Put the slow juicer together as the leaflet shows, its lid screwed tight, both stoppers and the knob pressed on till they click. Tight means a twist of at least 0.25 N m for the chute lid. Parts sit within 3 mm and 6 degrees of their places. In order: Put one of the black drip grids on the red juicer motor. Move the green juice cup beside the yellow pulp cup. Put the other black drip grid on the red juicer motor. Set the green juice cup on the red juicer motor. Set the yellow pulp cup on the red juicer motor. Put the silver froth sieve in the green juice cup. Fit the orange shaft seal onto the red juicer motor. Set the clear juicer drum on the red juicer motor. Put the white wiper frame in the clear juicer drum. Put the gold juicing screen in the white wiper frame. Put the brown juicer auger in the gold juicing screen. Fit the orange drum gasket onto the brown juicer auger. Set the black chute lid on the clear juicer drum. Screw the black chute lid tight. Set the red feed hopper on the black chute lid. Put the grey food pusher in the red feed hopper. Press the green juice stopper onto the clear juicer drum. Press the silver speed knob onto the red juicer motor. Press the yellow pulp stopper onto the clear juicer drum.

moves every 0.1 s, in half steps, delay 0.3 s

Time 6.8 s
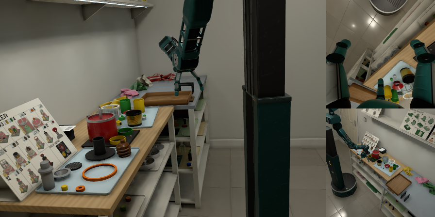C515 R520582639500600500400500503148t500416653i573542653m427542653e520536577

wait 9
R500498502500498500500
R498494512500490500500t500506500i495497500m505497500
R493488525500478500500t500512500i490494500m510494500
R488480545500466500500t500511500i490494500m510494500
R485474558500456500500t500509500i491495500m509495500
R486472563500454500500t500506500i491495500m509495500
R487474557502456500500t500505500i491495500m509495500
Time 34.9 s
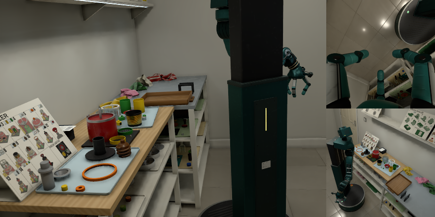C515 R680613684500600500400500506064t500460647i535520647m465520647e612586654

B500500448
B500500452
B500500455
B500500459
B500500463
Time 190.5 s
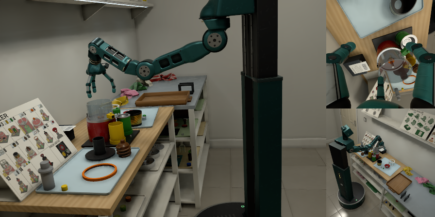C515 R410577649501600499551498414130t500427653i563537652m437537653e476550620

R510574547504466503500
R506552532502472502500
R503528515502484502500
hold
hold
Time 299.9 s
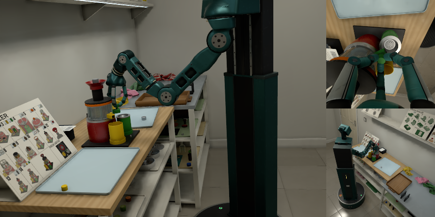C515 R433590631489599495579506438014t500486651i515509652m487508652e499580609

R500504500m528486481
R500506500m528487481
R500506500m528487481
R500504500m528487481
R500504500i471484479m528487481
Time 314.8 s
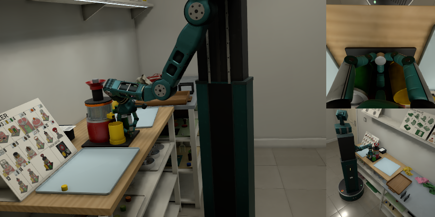C515 R447622615501600500434501425021t500480652i517510652m486508652e496565575

Ri482485488
Ri482485488
Ri482485488
R502500502i482484488m518490490
Ri482484488
R500500500i482484488
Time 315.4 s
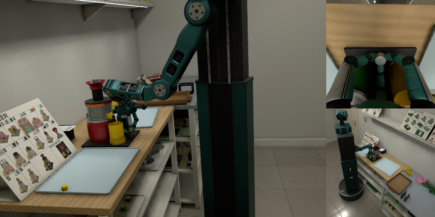C515 R447622615501600500434500425021t500480652i517510652m486508652e495564575

Ri482484488
Ri482484488
Ri482484488
R500502500i482484488
R500504498t501516492i482484488
R502504498t501516492i482484488
R502504498t501516492i482484488
R500504500t501516492i482484488
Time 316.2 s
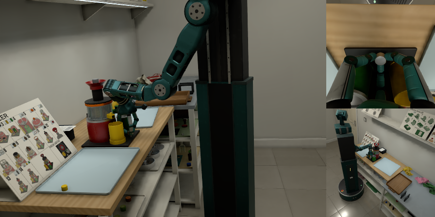C515 R447622616501600500434500425021t500480652i517510652m486508652e495564575

R500504500t501516492i482484488
R500504500t501516492i482484488
R500504500t501516492i482484488
R500504500t501516492i482484488
R500504500t501516492i482484488m517490490
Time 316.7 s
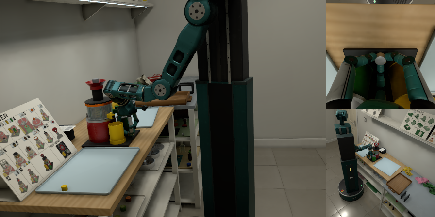C515 R448624615501600500434500425021t500480652i517510652m486508652e495564575

R500506500t501516492i482484488
Rt501516492i482484488
R500504500t501516492i482484488
R500504500t501516492i482484488
R500504500t501516492i482484488
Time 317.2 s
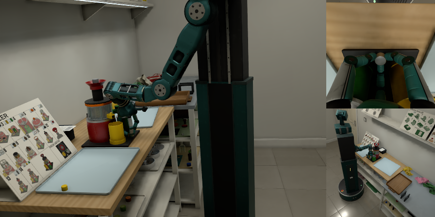C515 R448625615501600500434500425021t500480652i517510652m486508652e495564575

R500504500t501516492i482484488
R500506500t501516492i482484487
Rt501517491i480483486m519490489
Rt501519490i477482484m521488487
Rt501522488i475480481m524487484
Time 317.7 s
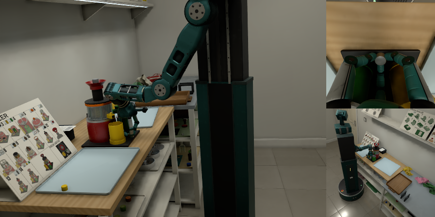C515 R448626615501600500434500425021t500480652i517510652m486508652e495564575

Rt501522488i474480480m525486483
Rt501522488i474480480
Rt500513494i484488491m514492492
Rt500501500i498499500m501499500
Rt500499500i501500500m499500500
Rt500499500i501501500m499501500
Rt500498499i501501499m499501499
Ri502501500m498501500
Rt500498500m498501500
Rt500499500m497501501
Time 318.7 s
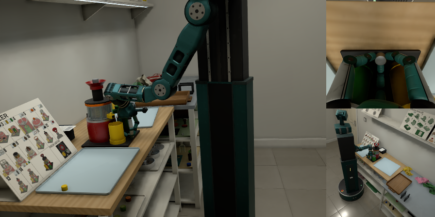C515 R447626615501600500434500425025t500478652i519511652m485509652e495564575

Rt500501500i502501500
hold
R502492498m497502501
R504472499
R515462497501500506500i499500500m499500500
R536470492504500513500m499500500
R552482491505500517500t500499501i500500501m498501500
R555488490505500519500t500498501m497502500
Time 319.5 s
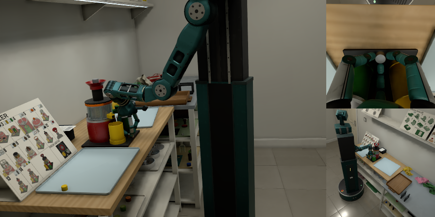C515 R448623615500600500434500425030t500477651i521512652m481511652e496565575

R540484483501494514500
R512472468501482506500i501500500
R490462445502466500500
R476462420503448496500
R470464401501438496500
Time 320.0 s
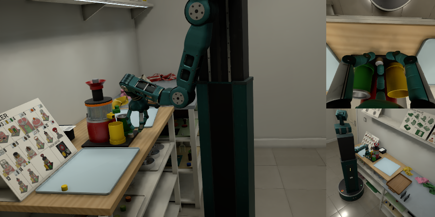C515 R459617611486599502437493422033t500476652i521512653m479512652e513573568

R467468392500434498500
R464474390502432498500
R458478388502430498500
R450482387502430498500
R442486385502430500500
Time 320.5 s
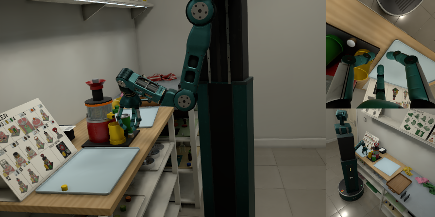C515 R452607587488599498485496401033t500476652i522512652m478513652e516574561

R438490385502430500500
R434496386502432500500
R430504385500432502500
R427512387500432502500
R429520391502432502500
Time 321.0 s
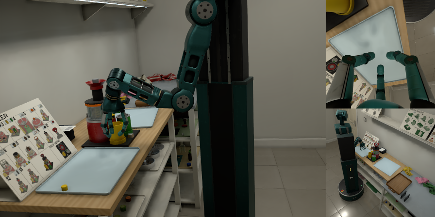C515 R437603556492600495549499413033t500476652i522512652m478513652e511573553

R428526393501430504500
R430530395499430504500
R431534398499432504500
R435538402499434506500
R439540409499438506500
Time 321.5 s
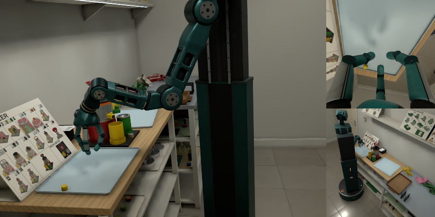C515 R418608526495600493592501461034t500476652i522513652m478513652e499567544

R449538423497446504500
R463534446497462504500
R477524469497478504500
R492512488
R498502500498498502500
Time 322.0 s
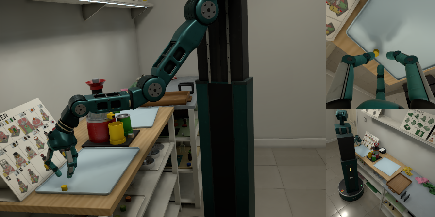C515 R402618502498600492599503516034t500476652i522513652m478513652e483555535

hold
hold
R500512502
R502522502
R502526500
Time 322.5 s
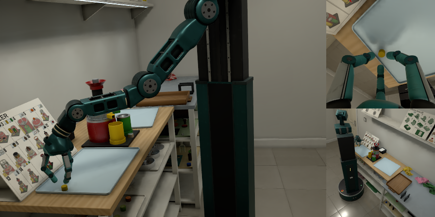C515 R401620499497600491597505523034t500476652i522513652m478513652e479551533

R500524500
R500520500
R500516500
R500510500
hold
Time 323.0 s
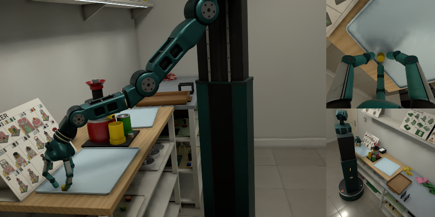C515 R401626500497600491597505523034t500476652i522513652m478513652e478550533

hold
Rt500502500i498499500m502499500
Rt500504500i496498500m504498500
hold
Rt500504500i496498500m504498500
Rt500504500i496498500m504498500
Rt500504500i496498500m504498500
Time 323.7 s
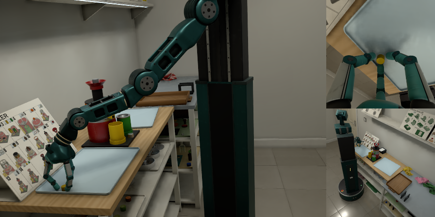C515 R401628500497600491597505523028t500478652i519511652m480511652e477548532

Rt500504500i496498500m504498500
Rt500504500i496497500m504498500
Rt500504498i494496497m506496497
Rt500512493i483490489m517490489
Rt500520488i474485481m526485481
Rt500522487i473484479m527484480
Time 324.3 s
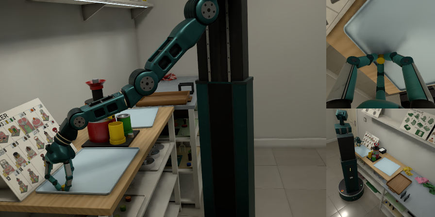C515 R401628500497600491597505523019t500483653i515509653m485509653e477548532

Rt500521488i473484480m526485481
hold
Rm525485482
R500498500
R500494500
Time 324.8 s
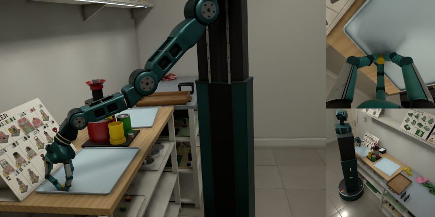C515 R401628500497600491597505523015t500485651i514508652m487508651e477549532

R500480500500502500500
R501464504500504500500
R508458522500512500500
R514454543500524500500
R521450571498538500500
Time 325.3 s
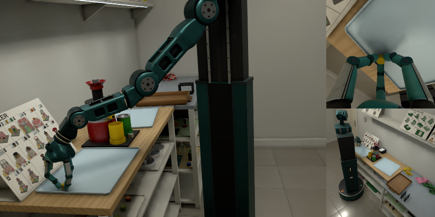C515 R401626500497600491597505522014t500485651i514508652m487508651e478550533

R528446593498550500500
R532448604500558498500
R533450610500562498500
R530454611500564498500
R530456613500564498500
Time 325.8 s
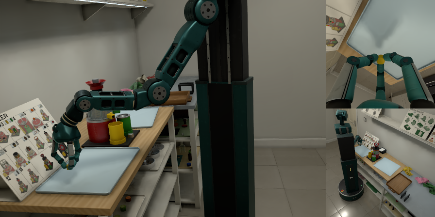C515 R405613514494599491600506495014t500485651i514508652m487508651e489561540

R532456614502564498500
R534458614502564498500
R534462614502564498500
R536462614502564498500
R536462614502562500500
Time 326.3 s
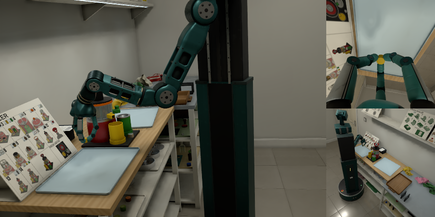C515 R414599544489599495580506440014t500485651i514508652m487508651e495566548

R534462614500562500500
R536464614500562498500
R536466614502562498500
R533468606502556498500
R529474595500550498500i474483480m524486483
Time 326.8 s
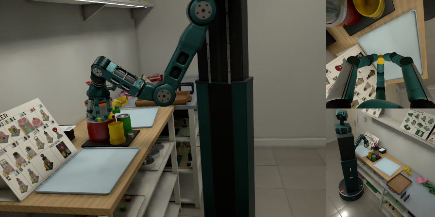C515 R424589575488599501533506406014t500485651i514508652m487508651e494566557

R521484573500540498500i474483480
R513498551502526498500i474483480
R496514534502512498500i474483480
R481528525i474483480
R481534517i474483480
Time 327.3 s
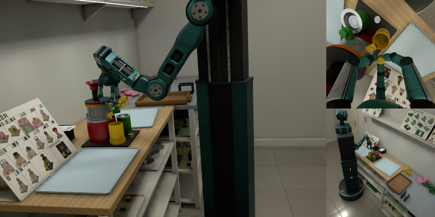C515 R432582601490599507485505401014t500485651i514508652m487508651e489562567

R488532510i474483480
R495520505i474483480
Ri474483480
Ri474483480
Ri474483480
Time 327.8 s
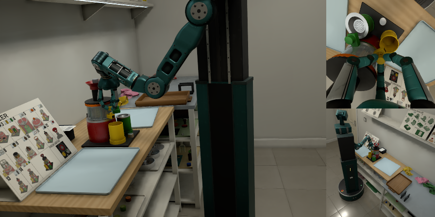C515 R430589608492599508479506402014t500485651i514508652m487508651e488561570

Ri474483480
R500502500i474483480
R500504500i474483480
R502506498i474483480
R502506498i474483480m524486484
R500504500i474483480
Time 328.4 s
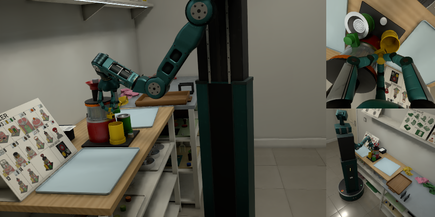C515 R429590608491599508479506402014t500485651i514508652m487508651e488561570

R500504500i474482480
R500506500i474482480
Ri474482480
R500504500i474482480
R500506500i474482480
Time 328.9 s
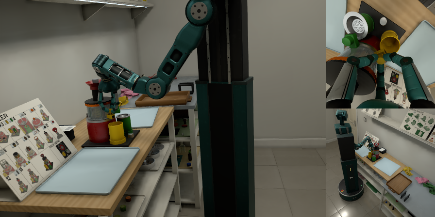C515 R429591608491599508480506402014t500485651i514508652m487508651e489561570

R500506500i474482480
R500506500i474482480
Ri474482480
R500504498i474482480
R500506500i474482480
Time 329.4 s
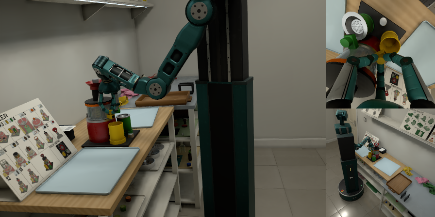C515 R430592608491599508480506402014t500485651i514508652m487508651e489562570

R500506500i474482480
Ri474482480
Ri474482480
Ri474482480
Ri474482480
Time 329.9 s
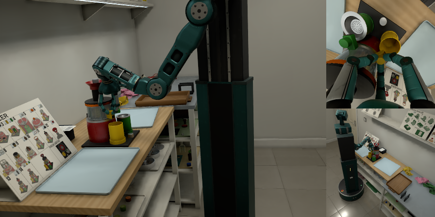C515 R430593608491599508479506402014t500485651i513508651m487508651e490562569

R500506500i474482480m523486484
Ri475482480m523486484
R500508500i475482480m523486484
R500510500i475482480m524486484
Ri475482481
R500510500i475482482m524485484
R500512500i475482482m524485484
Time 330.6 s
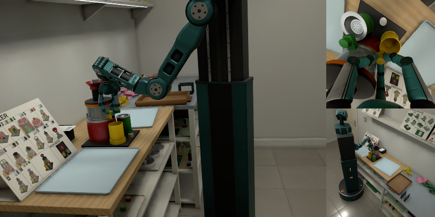C515 R430593608491599508479506402014t500485651i513508651m487508651e490562569

Rt501521488i475482482
Ri476482481m524485483
Ri476482481m524485483
Ri476482482
R498502502500500500500i476482482m524485483
Ri476482482m524485483
Ri476482482m524485483
Ri475482482m524485484
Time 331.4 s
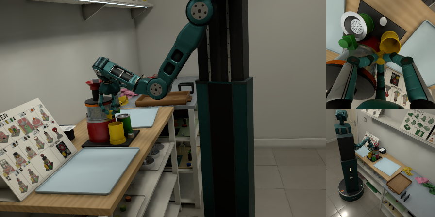C515 R430593608491599508479506402014t500485651i513508650m487508651e490562569

R500500500i475482481m524485483
Ri475482482m524485483
Ri476482482m524485483
Ri476482482m524485483
Ri476483483m523486484
Rt500510495i488491493m512493493
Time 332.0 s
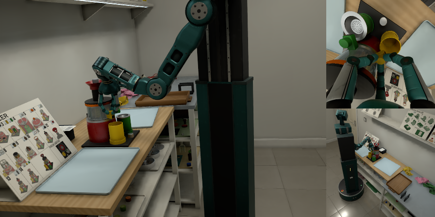C515 R430593608491599508479506402014t500485651i514508651m487508652e490562569

Rt500499500i499500500m501500500
Ri501500500m499500500
Rt500499500i501501500m499501500
Rt500499500i501501500m499501500
Rt500498500i502501500m498501500
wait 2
Rt500499500m498501500
Rt500498500i501501500
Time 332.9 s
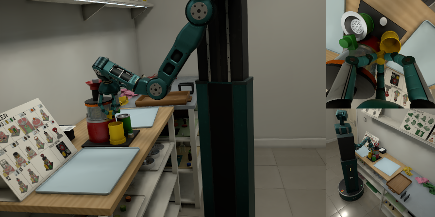C515 R429593608491599508479506402022t500481652i517510651m483510652e490562569

R500502500t500498501i502501501m498501500
R500508498t500498501
R500498498
R502478498
R507462493
R515458486
R517462485
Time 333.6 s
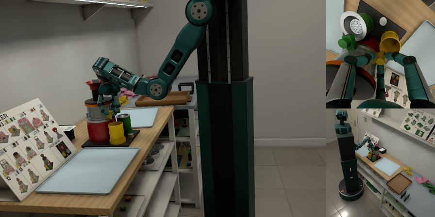C515 R430593608491599508479506402027t500478653i519511652m481511652e490562569

R517470485
R512482488
hold
hold
R504500503
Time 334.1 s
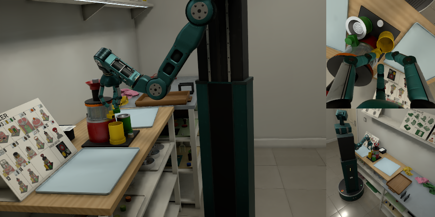C515 R433583605491599508479506402027t500478653i519511652m481511652e489562569

R525500507t500494500i505503500m495503500
R551500511t500488500i510506500m490506500
R572500517t500484500i514508500m486508500
R586500520t500482500i516509500m484509500
R591500523t500482500i517510500m484510500
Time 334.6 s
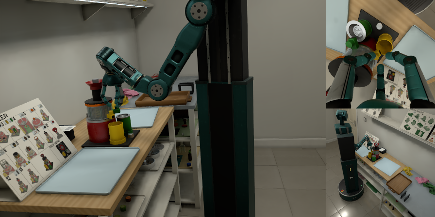C515 R437583605491599508479506402033t500475653i521512652m479512652e491563568

R587500522t500485500i514508500m486508500
R572500517
R553500512
R529500507i502501500
hold
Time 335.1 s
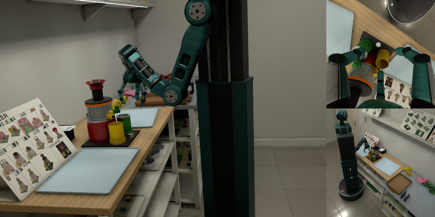C515 R460583611490599508479506402084t500449653i543525653m457525652e506570569

hold
hold
hold
hold
hold
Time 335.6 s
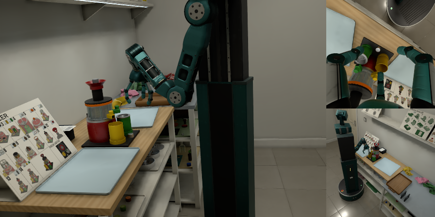C515 R465583612491599508479506402089t500447653i546526653m454526652e510572569

hold
hold
hold
hold
hold
